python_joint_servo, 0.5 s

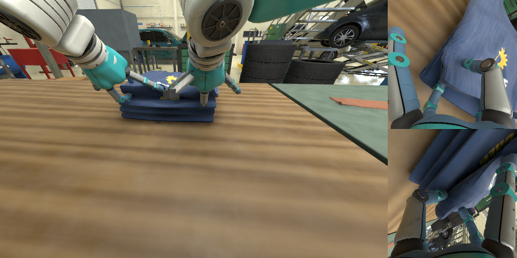R joints 89 26 -88 106 41 -87 108, 507 -26 81, 71 -4 -71, 70 -4 71, 30, tips 0 -20 122, 89 0 115, 0 24 122, -89 0 115. L joints 94 55 -104 121 -144 63 106, 523 179 82, 71 -4 -71, 71 -4 71, 30, tips 0 27 123, 88 0 115, 0 -17 121, -90 0 114. Torso joints 404. Base. Head 0 34. Camera 166 0 194, 82 0 -57, 0 -100 0
right.servo_j([1.546, 0.457, -1.530, 1.841, 0.710, -1.517, 1.877])
right.gripper.move(0.030)
right.move_thumb(0.000, -0.020, 0.122)
right.move_index(0.089, 0.000, 0.115)
right.move_middle(0.000, 0.024, 0.122)
right.move_ring(-0.089, 0.000, 0.115)
left.servo_j([1.648, 0.964, -1.818, 2.116, -2.521, 1.104, 1.842])
left.gripper.move(0.030)
left.move_thumb(0.000, 0.027, 0.123)
left.move_index(0.088, 0.000, 0.115)
left.move_middle(0.000, -0.017, 0.121)
left.move_ring(-0.090, 0.000, 0.114)
torso.move(0.404)
base.move(0.000, 0.000, 0.000)
head.move(0.000, 0.601)

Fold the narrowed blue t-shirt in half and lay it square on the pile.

right.servo_j([1.554, 0.469, -1.520, 1.869, 0.723, -1.535, 1.881])
right.gripper.move(0.071)
right.move_thumb(0.000, -0.048, 0.122)
right.move_index(0.095, 0.000, 0.110)
right.move_middle(0.000, 0.037, 0.123)
right.move_ring(-0.096, 0.000, 0.109)
left.servo_j([1.679, 0.981, -1.840, 2.142, -2.510, 1.099, 1.854])
left.gripper.move(0.074)
left.move_thumb(0.000, 0.037, 0.123)
left.move_index(0.096, 0.000, 0.109)
left.move_middle(0.000, -0.051, 0.122)
left.move_ring(-0.096, 0.000, 0.108)
torso.move(0.402)
